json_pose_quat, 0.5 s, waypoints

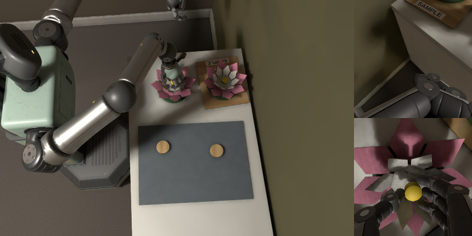R 545 131 82, 8 -7 -99, 72 -68 11, 23, tips 0 -20 144, 23 15 146, 0 21 147, -23 14 146. L 639 463 109, 50 -41 -76, -73 -67 -13, 0, tips 0 8 133, 23 39 43, 0 15 56, -23 40 39. Base. Camera 518 -446 1291, 2 31 -95, 100 -9 0
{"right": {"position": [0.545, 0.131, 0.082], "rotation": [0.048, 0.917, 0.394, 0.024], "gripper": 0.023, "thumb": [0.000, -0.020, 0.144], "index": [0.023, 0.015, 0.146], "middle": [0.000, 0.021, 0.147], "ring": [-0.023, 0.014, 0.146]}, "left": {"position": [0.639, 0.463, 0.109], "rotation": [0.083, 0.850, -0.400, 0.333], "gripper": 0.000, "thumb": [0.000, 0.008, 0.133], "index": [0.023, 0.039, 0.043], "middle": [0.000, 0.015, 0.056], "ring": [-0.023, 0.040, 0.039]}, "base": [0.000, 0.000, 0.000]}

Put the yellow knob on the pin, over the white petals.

{"right": {"position": [0.544, 0.132, 0.077], "rotation": [0.048, 0.917, 0.395, 0.025], "gripper": 0.009, "thumb": [0.000, -0.016, 0.142], "index": [0.023, 0.014, 0.146], "middle": [0.000, 0.012, 0.144]}, "left": {"position": [0.639, 0.462, 0.109], "rotation": [0.084, 0.850, -0.401, 0.332], "thumb": [0.000, 0.003, 0.132], "index": [0.023, 0.012, 0.022], "middle": [0.000, -0.002, 0.024], "ring": [-0.023, 0.005, 0.019]}}
